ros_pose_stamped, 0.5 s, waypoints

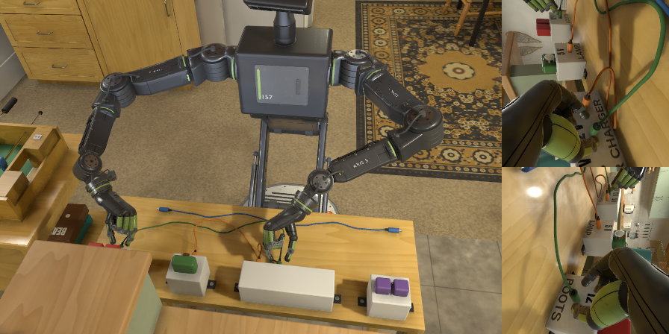R 606 -381 58, 71 1 -70, 2 100 4, 15, tips 15 26 124, 15 68 125, 7 43 74, -10 41 64, -22 40 58. L 594 56 57, 72 9 -69, -15 99 -3, 15, tips 14 -26 124, 16 -68 125, 6 -43 74, -10 -40 66, -21 -39 59. Base. Camera 1207 157 1047, -67 -17 -72, -18 98 -6
right_pose: {position: {x: 0.6056, y: -0.3815, z: 0.0579}, orientation: {x: 0.016, y: 0.923, z: 0.014, w: 0.385}}
right_gripper: {position: 0.0145}
right_thumb: {thumb_x: 0.0150, thumb_y: 0.0259, thumb_z: 0.1242}
right_index: {index_x: 0.0152, index_y: 0.0677, index_z: 0.1252}
right_middle: {middle_x: 0.0066, middle_y: 0.0430, middle_z: 0.0739}
right_ring: {ring_x: -0.0100, ring_y: 0.0407, ring_z: 0.0643}
right_little: {little_x: -0.0218, little_y: 0.0397, little_z: 0.0581}
left_pose: {position: {x: 0.5937, y: 0.0556, z: 0.0571}, orientation: {x: -0.074, y: 0.917, z: 0.017, w: 0.391}}
left_gripper: {position: 0.0147}
left_thumb: {thumb_x: 0.0143, thumb_y: -0.0258, thumb_z: 0.1242}
left_index: {index_x: 0.0155, index_y: -0.0680, index_z: 0.1254}
left_middle: {middle_x: 0.0063, middle_y: -0.0430, middle_z: 0.0741}
left_ring: {ring_x: -0.0100, ring_y: -0.0404, ring_z: 0.0659}
left_little: {little_x: -0.0211, little_y: -0.0394, little_z: 0.0592}
base: {forward: 0.0000, left: 0.0000, turn_left: 0.000}

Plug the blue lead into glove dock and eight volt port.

right_pose: {position: {x: 0.5616, y: -0.3777, z: 0.0839}, orientation: {x: 0.167, y: 0.907, z: -0.047, w: 0.384}}
right_gripper: {position: 0.0146}
right_thumb: {thumb_x: 0.0152, thumb_y: 0.0259, thumb_z: 0.1242}
right_index: {index_x: 0.0147, index_y: 0.0681, index_z: 0.1249}
right_middle: {middle_x: 0.0066, middle_y: 0.0431, middle_z: 0.0744}
right_ring: {ring_x: -0.0100, ring_y: 0.0407, ring_z: 0.0657}
right_little: {little_x: -0.0209, little_y: 0.0386, little_z: 0.0599}
left_pose: {position: {x: 0.5506, y: 0.0696, z: 0.0846}, orientation: {x: -0.208, y: 0.895, z: 0.072, w: 0.387}}
left_gripper: {position: 0.0144}
left_thumb: {thumb_x: 0.0144, thumb_y: -0.0259, thumb_z: 0.1242}
left_index: {index_x: 0.0153, index_y: -0.0675, index_z: 0.1258}
left_middle: {middle_x: 0.0062, middle_y: -0.0431, middle_z: 0.0744}
left_ring: {ring_x: -0.0101, ring_y: -0.0406, ring_z: 0.0653}
left_little: {little_x: -0.0208, little_y: -0.0395, little_z: 0.0594}
base: {forward: 0.0001, left: 0.0000, turn_left: 0.000}
